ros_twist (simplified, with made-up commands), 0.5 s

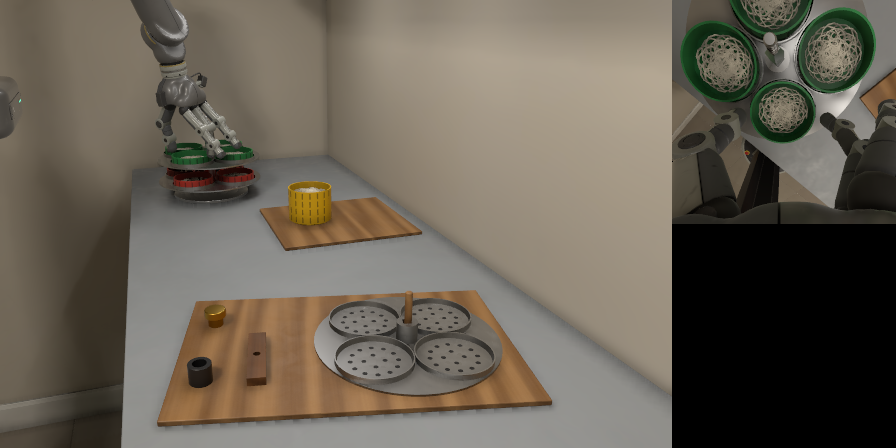R 499 310 143, 14 11 -98, 61 -79 0, 102, tips 0 -64 176, 30 121 160, 0 61 178, -30 120 161. Base. Camera 277 -1125 434, 37 87 -33, 92 -39 -1

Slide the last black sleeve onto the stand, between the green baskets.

twist: {linear: {x: 0.000, y: 0.001, z: 0.020}, angular: {x: 0.00, y: 0.00, z: 0.00}}
gripper: {position: 0.103}
thumb: {thumb_x: 0.000, thumb_y: 0.000, thumb_z: 0.000}
index: {index_x: 0.000, index_y: 0.002, index_z: -0.001}
middle: {middle_x: 0.000, middle_y: 0.000, middle_z: 0.000}
ring: {ring_x: 0.000, ring_y: 0.003, ring_z: -0.004}
cmd_vel: {linear: {x: 0.000, y: 0.000}, angular: {z: 0.000}}
